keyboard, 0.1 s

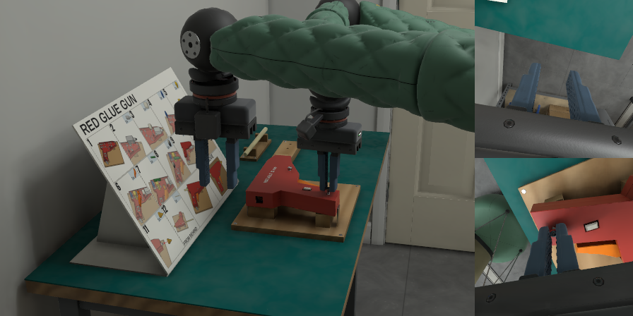R 158 499 1153, 0 100 0, -92 0 40, 8. L -40 382 914, 0 100 0, 96 0 -28, 32. Base. Camera 594, -1 36 93, 100 3 0

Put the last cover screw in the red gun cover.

R> f1 x8
